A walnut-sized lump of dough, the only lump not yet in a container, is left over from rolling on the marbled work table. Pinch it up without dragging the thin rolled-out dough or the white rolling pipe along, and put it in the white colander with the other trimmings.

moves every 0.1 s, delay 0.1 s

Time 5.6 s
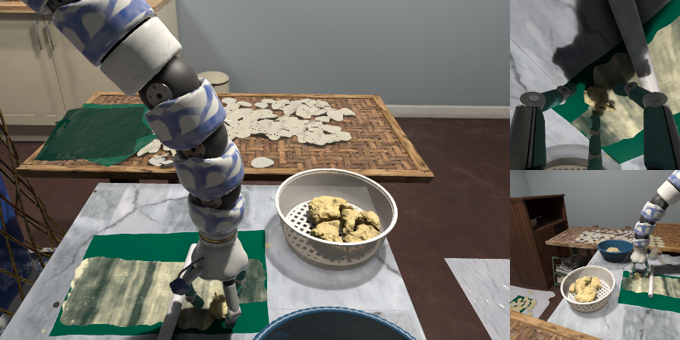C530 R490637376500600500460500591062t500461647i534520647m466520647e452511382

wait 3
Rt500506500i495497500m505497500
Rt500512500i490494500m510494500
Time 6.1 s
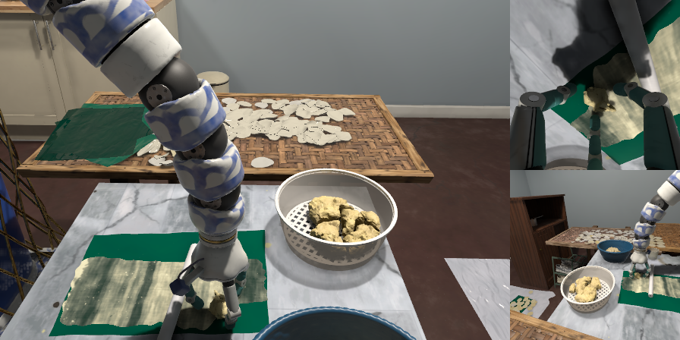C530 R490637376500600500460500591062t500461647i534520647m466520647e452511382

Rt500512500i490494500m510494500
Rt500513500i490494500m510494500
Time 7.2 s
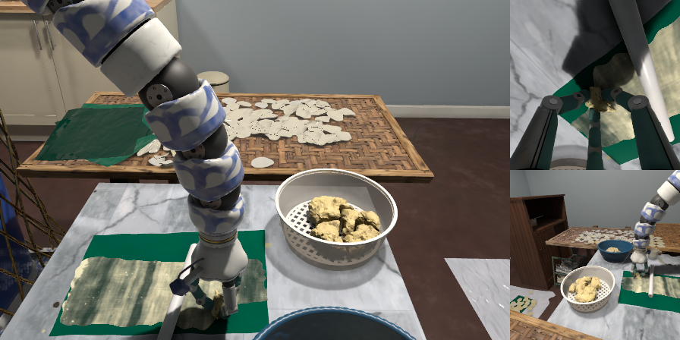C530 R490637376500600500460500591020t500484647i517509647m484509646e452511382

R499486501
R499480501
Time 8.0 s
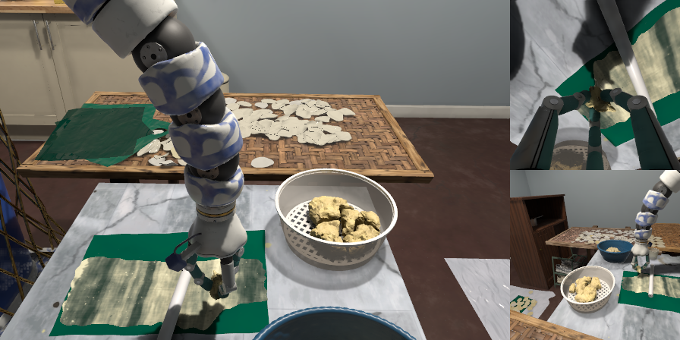C530 R490623376500600499460501591017t500485646i516509646m485508646e452498383

Rt500503499
hold
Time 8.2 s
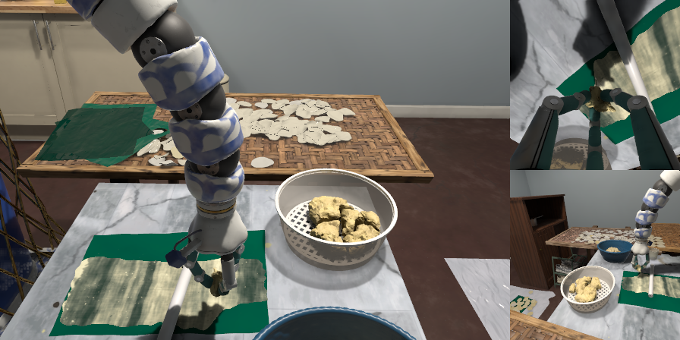C530 R490623376500600500460500591017t500485646i515509646m485508646e452498383

Rt500502499m502499499
Ri498499499
Rt500501500m501500500
R502495503i499499500
R507489508
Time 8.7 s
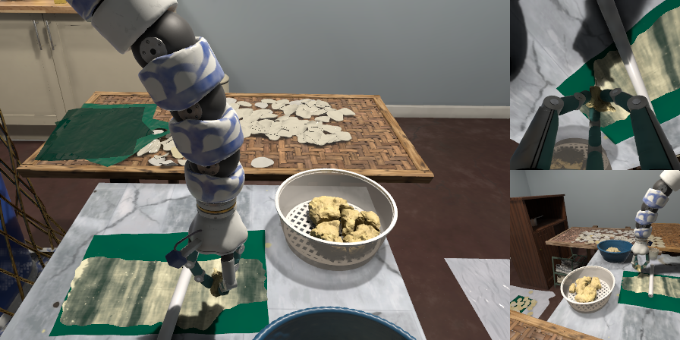C530 R490623376500600500460500591017t500485647i515509646m485508646e452498383

R514482515
R521476523500500499500
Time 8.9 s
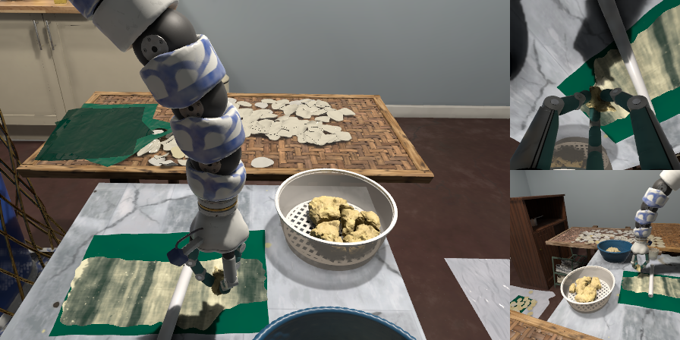C530 R492621377500600499460500592017t500485647i516509647m485509647e453496385

R528474529500500498500
R534474535500500498500
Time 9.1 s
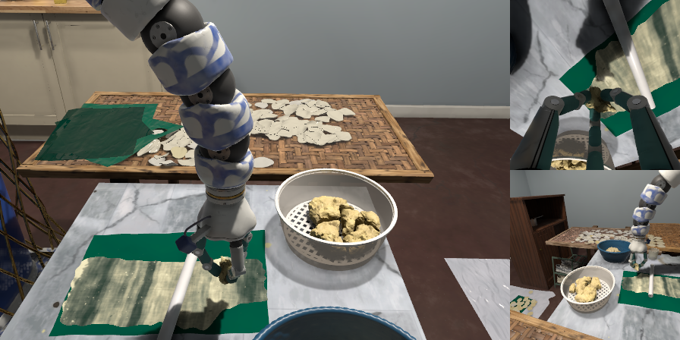C530 R495618380500600499460501591017t500485647i516509647m485509647e454494386

R539477540500500498500
R542480543500500498500
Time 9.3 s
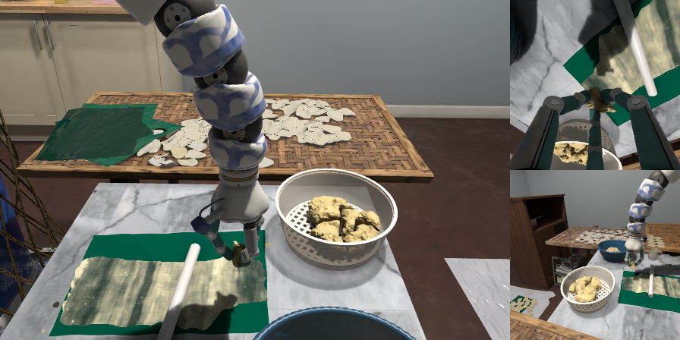C530 R501614385502600499460501592017t500485647i516509647m485509647e456492390

R544485544500500497500
R544491544500500497500
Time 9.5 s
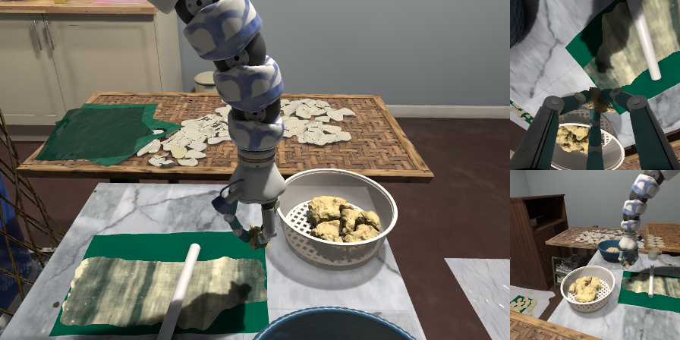C530 R508610392502600499460502591017t500485647i516509647m485509647e460491396

R544497544500500497500
R546501544
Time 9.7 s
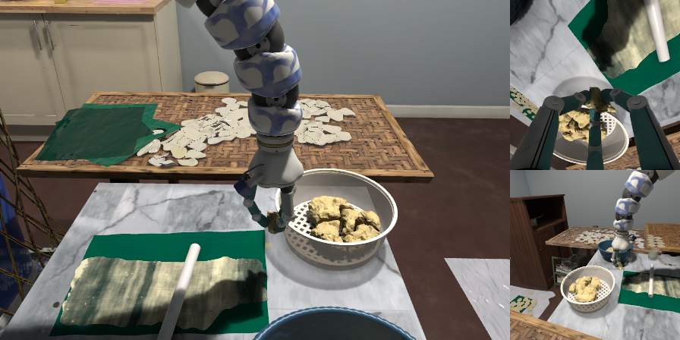C530 R516608400504600499460502592017t500485647i516509647m485509647e464492401

R541506541500500497500
R535510536
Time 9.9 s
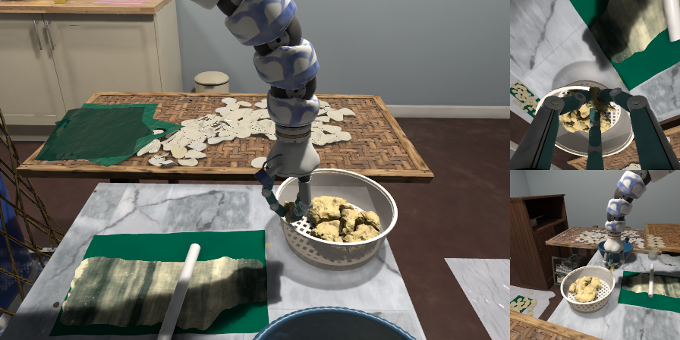C530 R524608408505600499460503591017t500485647i516509647m485509647e468496407

R530512529
R524514526499500498500
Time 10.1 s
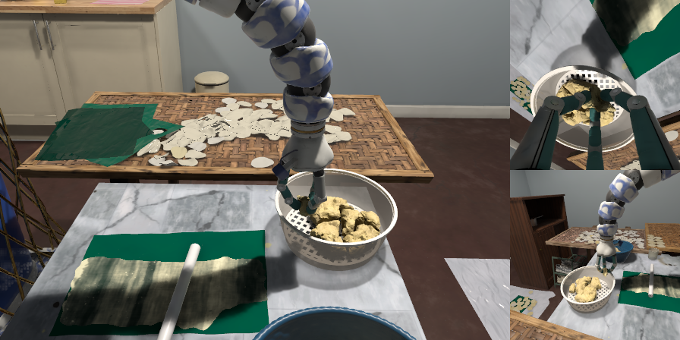C530 R533610416507600500460503591017t500485647i516509647m485509647e472506416

R519514520
R514514517499500498500
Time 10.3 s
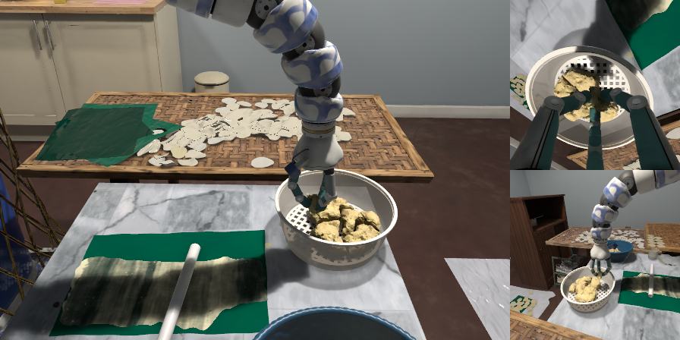C530 R536613419507600500460503591017t500485647i516509647m485509647e473509418

R512514513499500498500
R510515511
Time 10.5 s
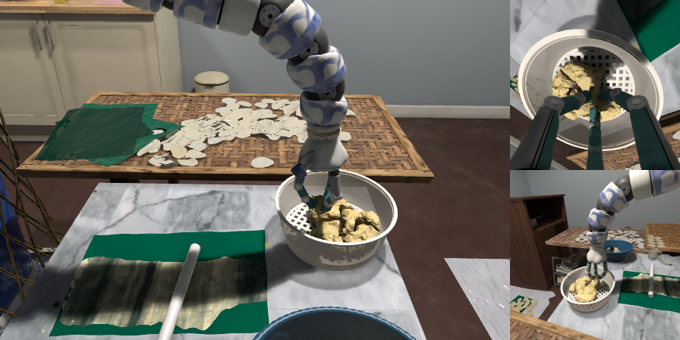C530 R540616423508600499460504591017t500485647i516509647m485509647e475516425

R507515509500500498500
R504513507
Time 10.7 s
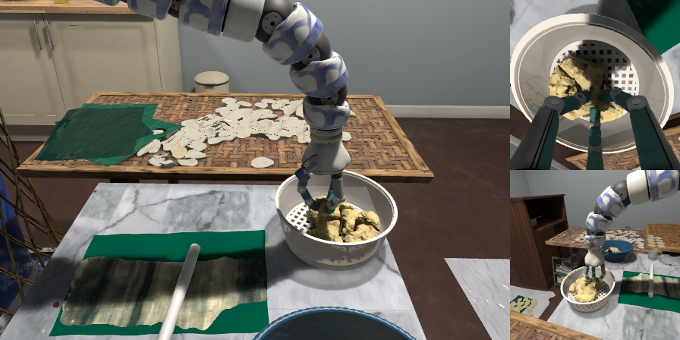C530 R542618424509600499460504591017t500485647i516509647m485509647e476517427

R501511504
R500506502499500499500
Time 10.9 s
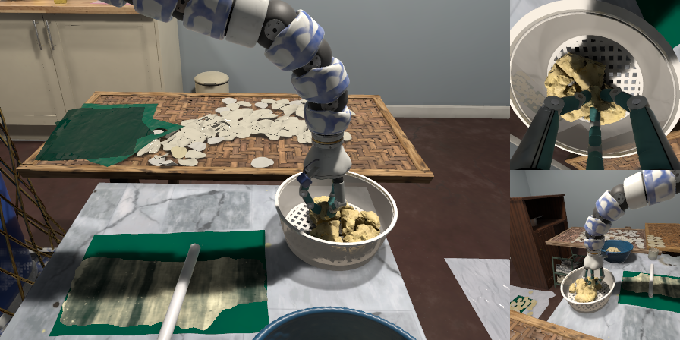C530 R542621425509600500460504591017t500486647i516509647m485509647e477519429

hold
R499499500
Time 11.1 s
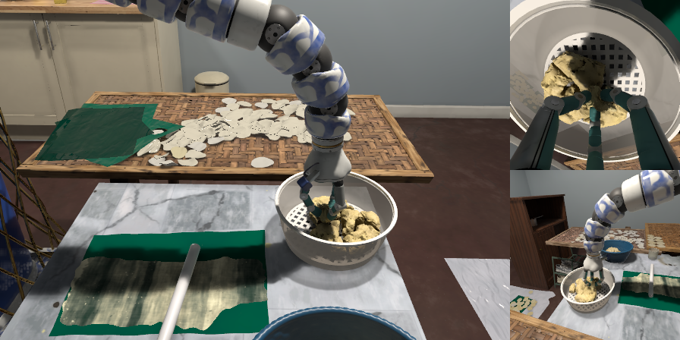C530 R543623426509600500460504591017t500486647i516509647m485509647e478520431

hold
hold
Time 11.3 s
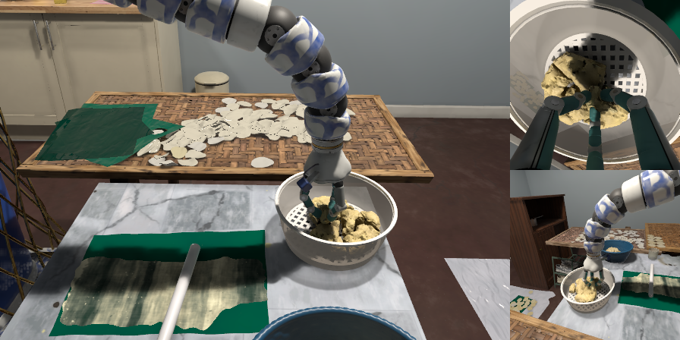C530 R543623425510600499460505591017t500486647i516509647m485509647e478520431

R498498501
R498498501m501499500
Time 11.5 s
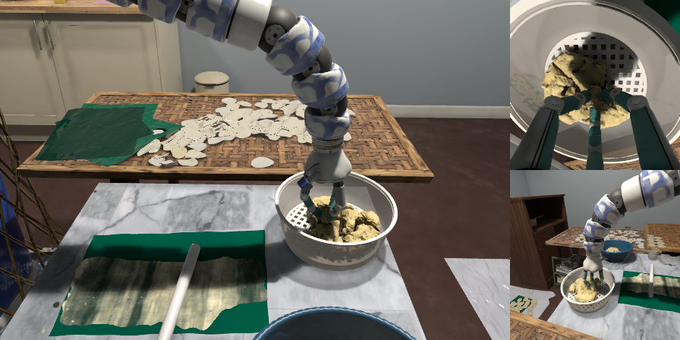C530 R543623426510600499460505591017t500486647i516509647m485509647e478520432

Rt500497500i501501500m498501500
Rt500487500i509506500m490506500
Rt500479500i515510500m484509500
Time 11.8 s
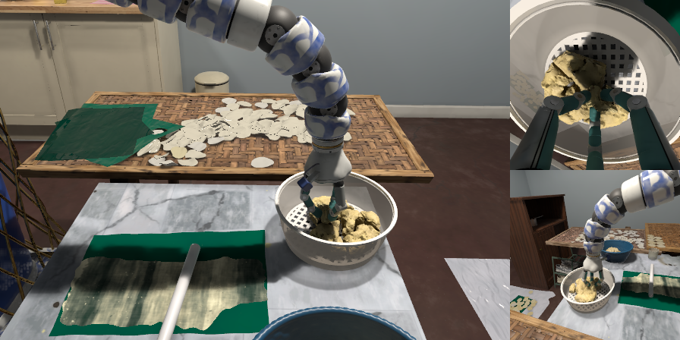C530 R543623426510600499460505591023t500481647i518510647m483510647e478520432

Rt500480500i516509500m484509500
hold
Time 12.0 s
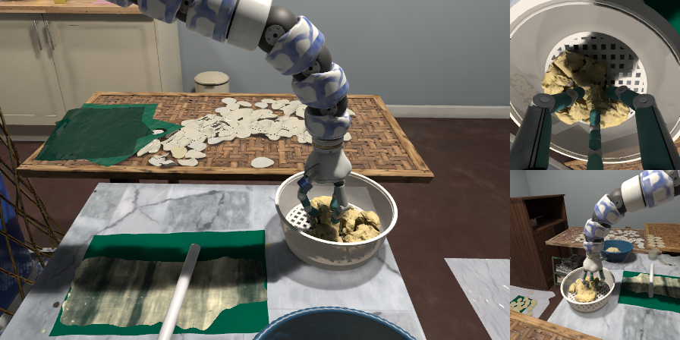C530 R543623426510600499460505591043t500470647i526515647m475515647e478520432

hold
hold
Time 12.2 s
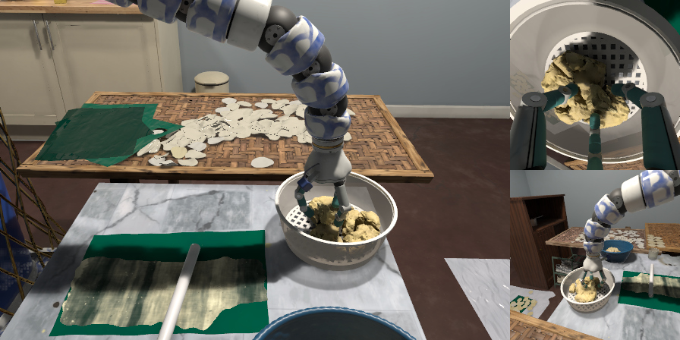C530 R543623426510600499460505591058t500462647i532518647m468518647e478520432

hold
R498495501
R498490501
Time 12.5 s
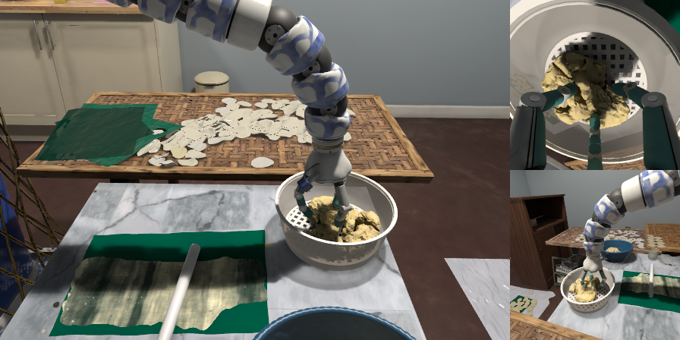C530 R543623426510600499460505591061t500462647i534519647m467519647e478520432

R497484501e495494489
R496478501e492494488
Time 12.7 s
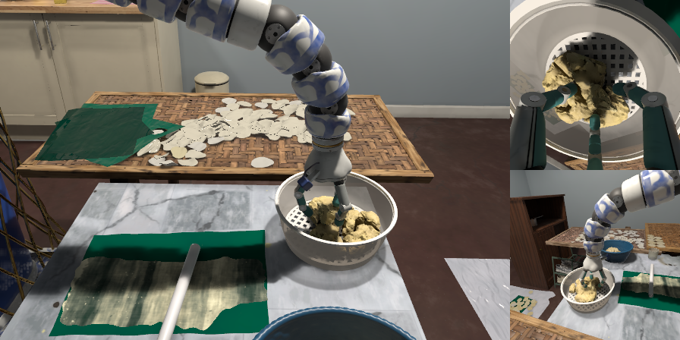C530 R543622426510600499460505591061t500462647i534519647m467519647e478519431

R496475501
R495473501
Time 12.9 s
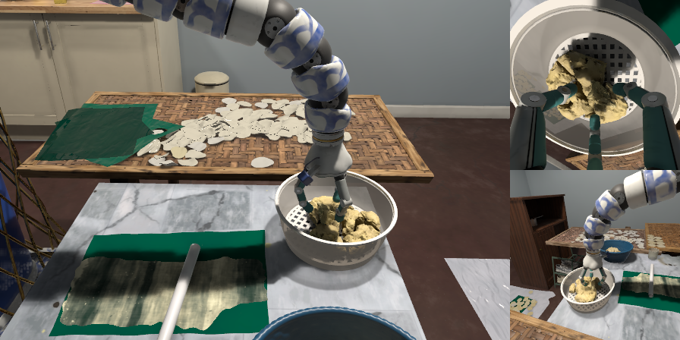C530 R543618426510599499460505591061t500462647i534519647m467519647e475518428

R494470502
R492465502
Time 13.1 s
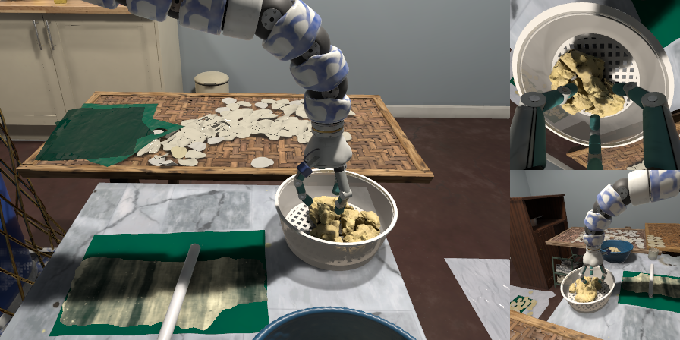C530 R542614426510599499460505591061t500462647i534519647m467519647e474517427

R490463502
R488467502e486488496
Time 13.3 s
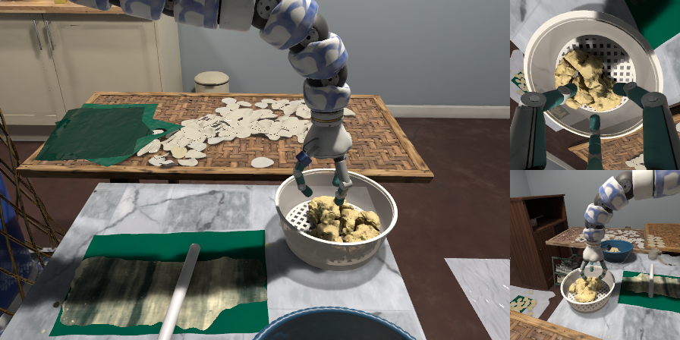C530 R541607426510599499460506591061t500462647i534519647m467519647e469515426

R489473502e490487496
R492483501
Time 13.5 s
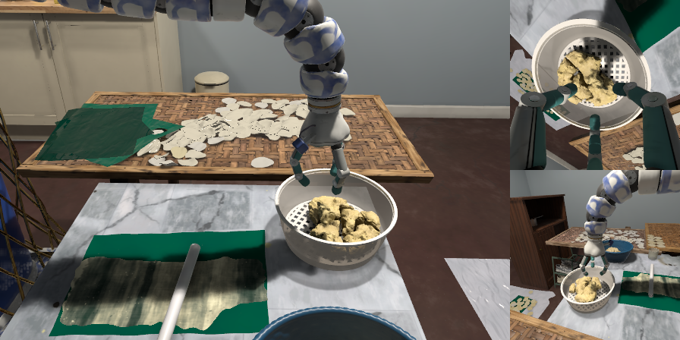C530 R540602426510599499460505591061t500462647i534519647m467519647e468514426

hold
R498497501
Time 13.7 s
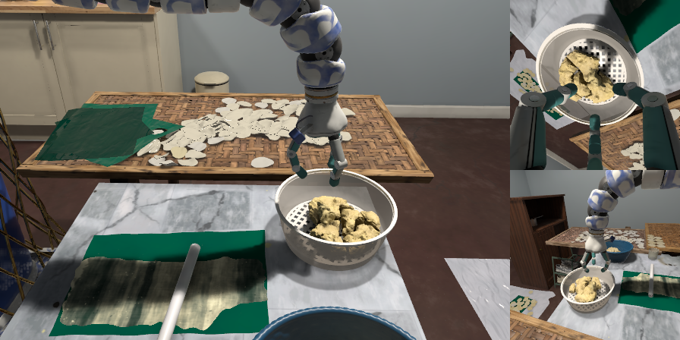C530 R538598426510599499460505591061t500462647i534519647m467519647e466512426

hold
hold
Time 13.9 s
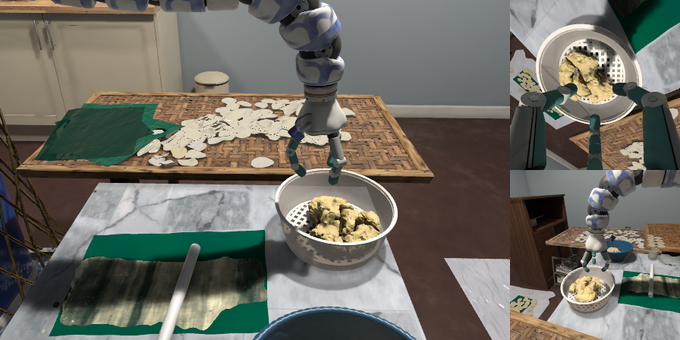C530 R538598426510599499460505591061t500462647i534519647m467519647e466512426

hold
hold
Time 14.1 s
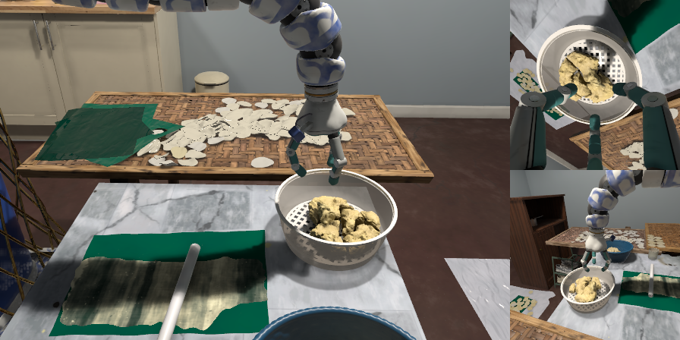C530 R538598426510600499460505591061t500462647i534519647m467519647e466512425

R498499502
hold
hold
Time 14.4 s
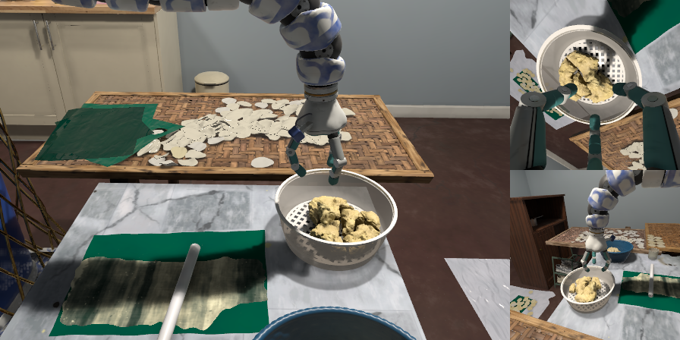C530 R538598426510600499460505591061t500462647i534519647m467519647e466512426

hold
hold
